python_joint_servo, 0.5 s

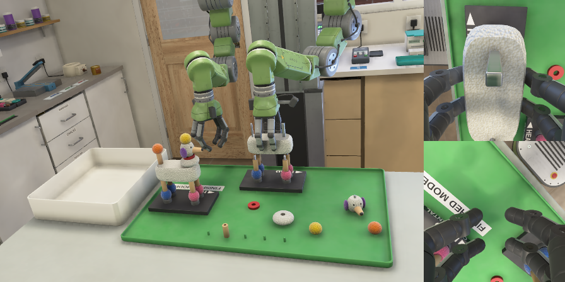R joints -5 -30 63 81 118 150 -12, 411 -171 131, 0 0 -100, -71 71 0, 22, tips 19 -19 146, 18 19 147, -18 19 146, -18 -19 146. L joints -26 -17 65 65 62 -150 -93, 434 22 149, -1 0 -100, 100 -1 -1, 51, tips 18 33 146, 18 -34 147, -18 -34 146, -18 33 146. Torso joints 835. Base. Camera 1502 264 647, -85 -34 -40, -31 94 -15
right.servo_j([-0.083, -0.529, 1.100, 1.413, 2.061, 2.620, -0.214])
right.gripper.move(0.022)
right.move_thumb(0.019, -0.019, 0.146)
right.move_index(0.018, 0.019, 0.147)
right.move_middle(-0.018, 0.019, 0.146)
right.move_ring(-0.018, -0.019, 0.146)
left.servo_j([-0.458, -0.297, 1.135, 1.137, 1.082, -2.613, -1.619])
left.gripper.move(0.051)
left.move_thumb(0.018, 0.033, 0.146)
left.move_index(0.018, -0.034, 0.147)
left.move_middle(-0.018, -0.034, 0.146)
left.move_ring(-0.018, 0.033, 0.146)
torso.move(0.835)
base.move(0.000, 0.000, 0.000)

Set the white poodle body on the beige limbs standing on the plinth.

right.servo_j([-0.084, -0.530, 1.100, 1.414, 2.061, 2.619, -0.213])
left.servo_j([-0.456, -0.286, 1.092, 1.154, 1.054, -2.579, -1.648])
left.gripper.move(0.036)
left.move_thumb(0.018, 0.010, 0.139)
left.move_index(0.018, 0.000, 0.135)
left.move_middle(-0.018, 0.000, 0.135)
left.move_ring(-0.018, 0.000, 0.135)
